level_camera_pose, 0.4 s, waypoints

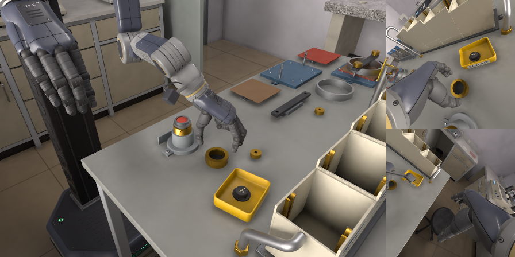R -206 221 419, 0 100 0, 70 0 -71, 96, tips 15 -12 123, 21 106 124, 4 106 125, -13 107 122, -28 104 102. L 55 446 550, 0 100 0, -97 0 24, 70, tips 15 -4 125, 24 -89 126, 6 -89 125, -10 -41 66, -21 -39 60. Base. Camera 506, -1 59 81, 100 1 0
R448555355500600500570500429096t500500500i500500500m500500500r500500500l500500500 L514611387500600500403500524070t500500500i500500500m500500500r500500500l500500500 B500500500

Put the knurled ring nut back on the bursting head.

L514617387500600500403500524067t500496500i500502500m500503500
